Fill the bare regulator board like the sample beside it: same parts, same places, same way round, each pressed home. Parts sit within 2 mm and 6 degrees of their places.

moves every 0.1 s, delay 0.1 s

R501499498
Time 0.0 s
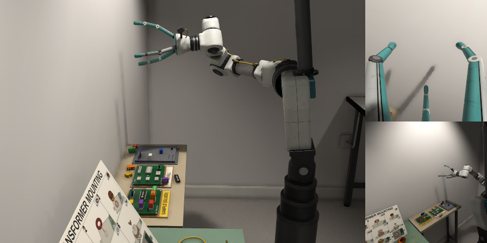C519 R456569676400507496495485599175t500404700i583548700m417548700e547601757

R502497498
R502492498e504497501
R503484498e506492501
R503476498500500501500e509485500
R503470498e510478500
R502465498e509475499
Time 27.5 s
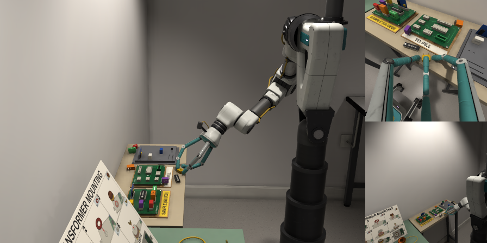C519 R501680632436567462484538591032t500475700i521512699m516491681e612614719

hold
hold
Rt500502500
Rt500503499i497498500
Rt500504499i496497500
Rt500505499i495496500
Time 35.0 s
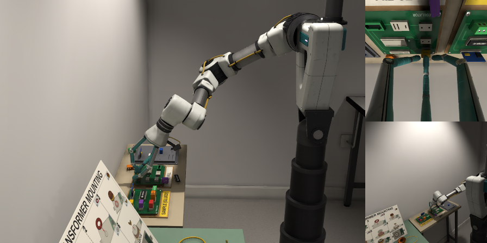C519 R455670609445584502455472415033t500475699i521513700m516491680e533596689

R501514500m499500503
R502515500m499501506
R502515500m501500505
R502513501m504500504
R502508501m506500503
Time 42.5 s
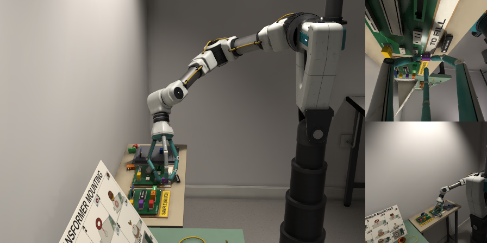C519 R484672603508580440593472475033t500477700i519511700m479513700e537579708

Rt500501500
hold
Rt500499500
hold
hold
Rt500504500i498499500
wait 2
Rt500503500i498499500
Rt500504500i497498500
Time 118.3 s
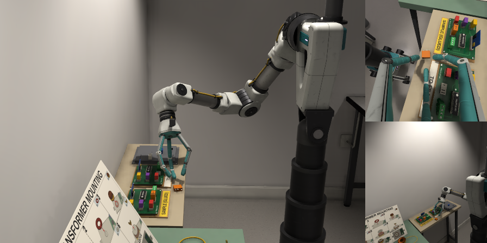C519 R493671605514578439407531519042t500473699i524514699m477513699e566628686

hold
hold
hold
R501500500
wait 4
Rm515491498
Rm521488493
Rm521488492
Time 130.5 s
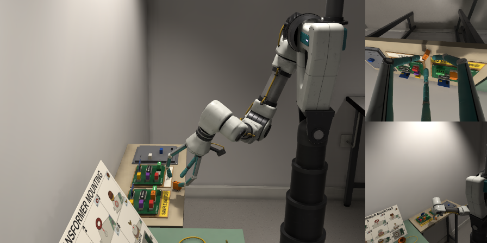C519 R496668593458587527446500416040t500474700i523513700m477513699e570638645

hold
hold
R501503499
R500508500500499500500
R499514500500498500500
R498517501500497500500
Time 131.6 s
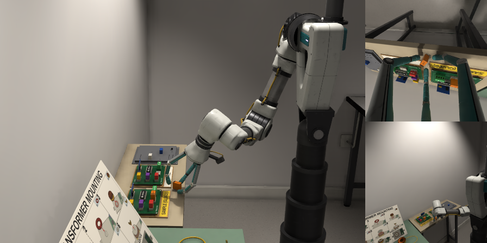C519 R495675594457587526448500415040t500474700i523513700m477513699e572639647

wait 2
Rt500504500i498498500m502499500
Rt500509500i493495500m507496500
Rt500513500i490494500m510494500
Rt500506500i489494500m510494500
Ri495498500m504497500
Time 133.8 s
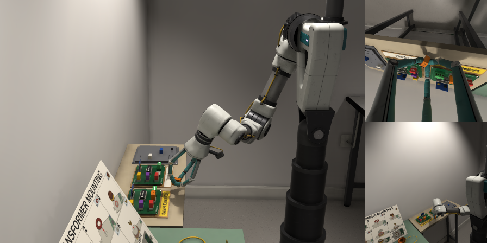C519 R495671594458588523454501411007t500487699i504508697m496508697e570638649

R488485520500460486500
R487488523499456487500
R486490525499455489500
R485492526497454491500
R484494527496453493500
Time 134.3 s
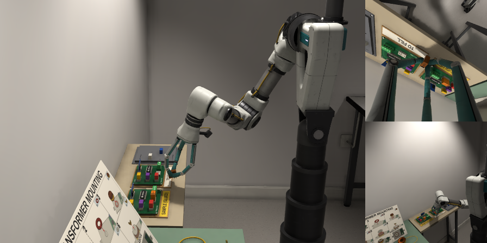C519 R491667600467594504505506400007t500487699i504508697m496508697e563633666

R484495528495453495500
R484496528494453497500
R484497528493454499500
R484498527491454502500
R484499526490454504500
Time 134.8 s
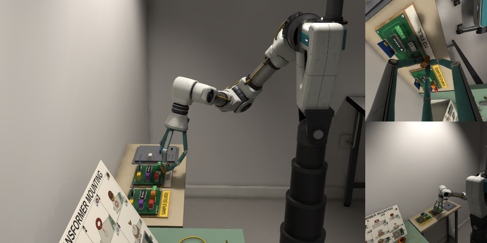C519 R485665610479596481563498422007t500487699i504508697m496508697e558622689

R485500525488454506500
R486502523488456508500
R488504519488459510500
R491507515488465510500
R495509509491474508500
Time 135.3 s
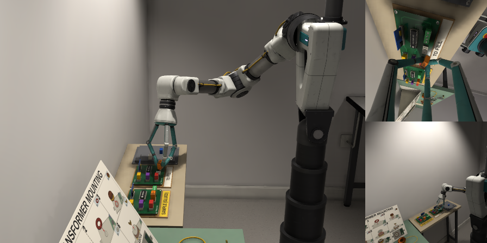C519 R480666618491590458596497473007t500487699i504508697m496508697e559612704

R497509505494484505500
R500507501497492503500
hold
hold
hold
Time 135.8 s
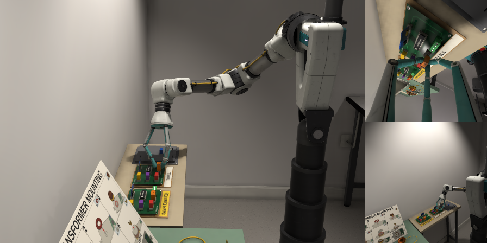C519 R479669620496586449600503497007t500487699i504508697m496508697e559610707

hold
R499499500500499500500
R497500501
hold
hold
R500499499
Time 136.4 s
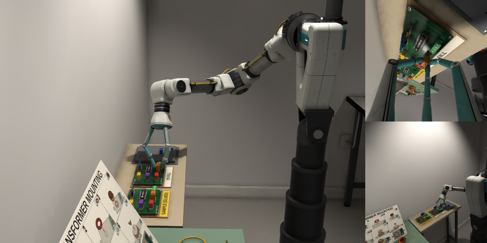C519 R478670620497586448600503498007t500487699i504508697m496508697e559610706

hold
hold
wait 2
R501499499501501500500
R501500499
R501502499
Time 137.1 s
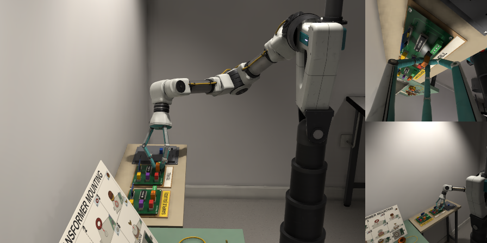C519 R478670620496586449600503497007t500487699i504508697m496508697e559610706

R501503499t500527489i475479485m525480485
R501504500
R502504500
R502506500
R503508501
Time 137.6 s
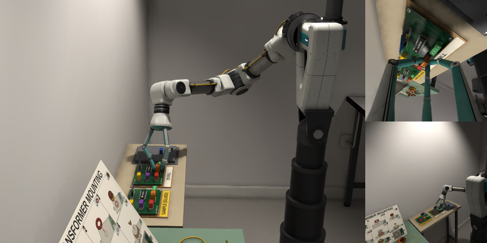C519 R478671620496586449600503497007t500487699i503507697m496507697e559610706

R503510501
R503512501
hold
Ri476480486
hold
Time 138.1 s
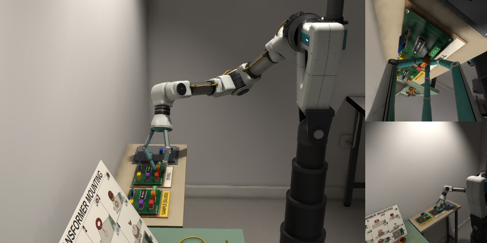C519 R478673620495586448600503497007t500487699i502508696m495507697e559611706

hold
R501505500t500520493i482485490m519485490
R500504500t500507498i494495497m507495497
R500503500t500499500i501500500m500500501
R501501499t500498500i501500500m499500500
R501499498t500498500i502500500m499500500
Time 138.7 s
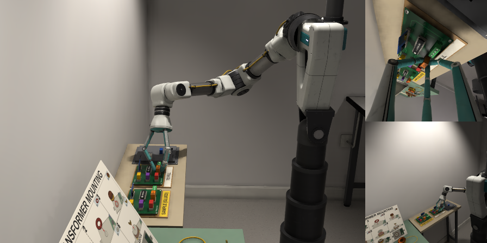C519 R478673621496586449600503497010t500486699i503509696m493509698e559611706

R501495498t500498500i502500500m499500499
R501493498t500495500i508502501m494502500
R500492499t500490500i517505502m485505501
R501489499i515504502m487504501
R501487499i509502501m492502501
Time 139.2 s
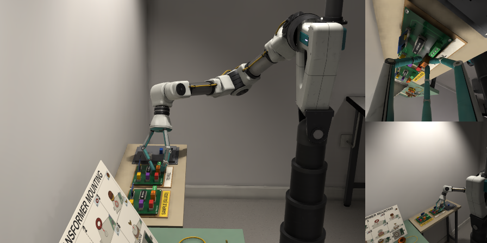C519 R478672620496586449600503497026t500478699i513512698m485512698e559610706

R501488499t500499501i503500501
Ri502499501
hold
hold
hold
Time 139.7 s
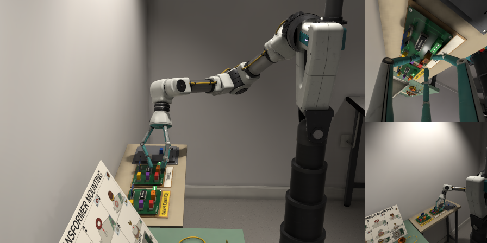C519 R478669620496586449600503497040t500474700i523513700m478514699e558609706

R501494499t500495500i505503500m495502501
R501488499500500501500t500489500i509506500m490505501
R503479499503501504500t500486500i512507500m488507500
R506472500506502508500e505495509
R512464504512504515500e512495515
R519459509518506521500e519495519
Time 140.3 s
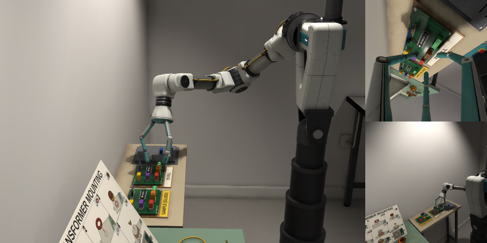C519 R478663621491587452600508496069t500459700i535520700m465521699e559608708

R525458513522507527500e523497519
R527459515523508530500
R525468513521508528500
R520477510518507525500
R514488506514506519500
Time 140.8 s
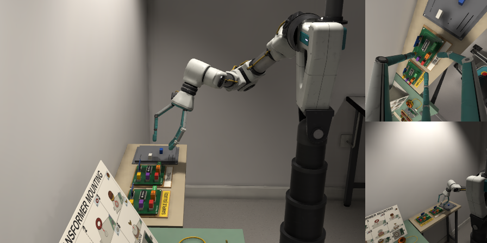C519 R485649628457588480590543494070t500458700i536521700m464521699e566608714

R509496503510504514500
hold
R503500499
hold
hold
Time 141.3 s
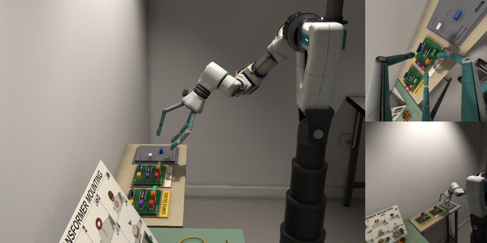C519 R487647630443582492582556495070t500458700i536521700m464521699e570611712

hold
hold
hold
hold
hold
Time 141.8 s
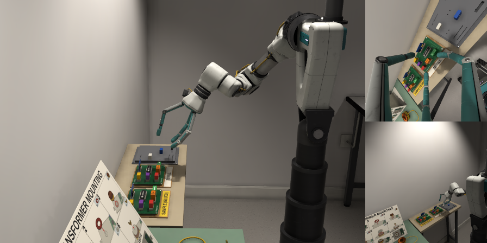C519 R487647630443582492582556496070t500458700i536521700m464521699e570611712

hold
hold
hold
hold
hold
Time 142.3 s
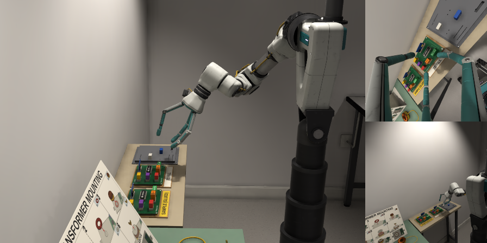C519 R487647630443582492582556496070t500458700i536521700m464521699e570611712

done
